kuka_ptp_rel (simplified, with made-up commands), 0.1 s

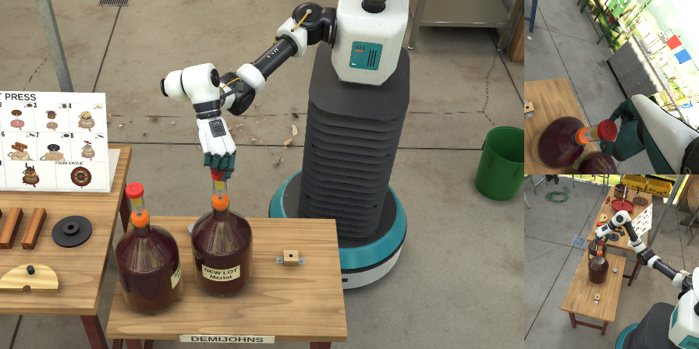R joints 77 32 64 -136 103 133, 646 -326 434, 11 -11 -99, 77 64 1, 22, tips 15 21 124, 15 73 126, 7 44 64, -10 43 57, -21 41 52. Torso joints 203. Base. Camera 1652 -68 1483, -69 -11 -72, -17 98 2

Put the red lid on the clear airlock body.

PTP_REL {A1 0.39, A2 -0.19, A3 -0.29, A4 -0.27, A5 0.09, A6 -0.05}
GRIP(21.7)
SET_thumb({thumb_x -0.1, thumb_y -3.0, thumb_z 0.0})
SET_index({index_x 0.0, index_y 3.1, index_z 0.0})
